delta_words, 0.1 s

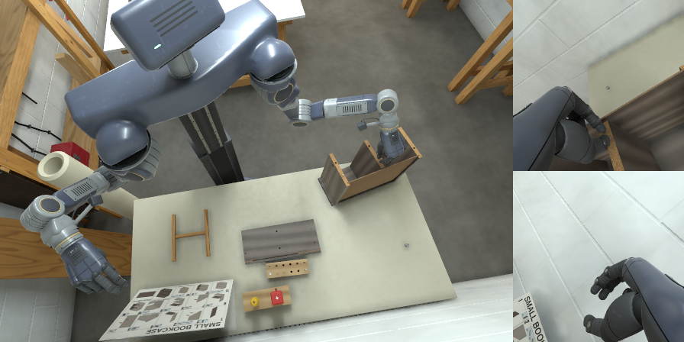R -408 697 15, 27 86 -44, 67 -50 -55, 30, tips 15 24 124, 23 69 125, 6 69 126, -10 40 66, -21 39 59. L 406 959 451, 0 100 -1, -40 1 92, 0, tips 15 -37 124, 16 -55 126, 7 -44 68, -10 -42 60, -21 -40 54. Base. Camera 2031, -7 91 40, 100 8 0

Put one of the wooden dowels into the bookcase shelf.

R right 0 open 1t500500500m500500500r500500500l500500499 L down 1t500501500i500500500m500500500r500500500l501500500
